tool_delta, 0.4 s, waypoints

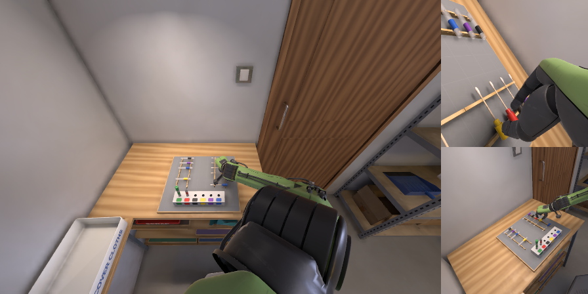R 9 680 516, 10 96 26, -44 -19 88, 11, tips 15 28 125, 15 65 126, 7 44 74, -10 40 66. Base. Head -51 44. Camera 759, 0 69 72, 100 0 0

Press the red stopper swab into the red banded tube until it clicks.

R457520521504511544501t500500500i501499500m500500500r500500500
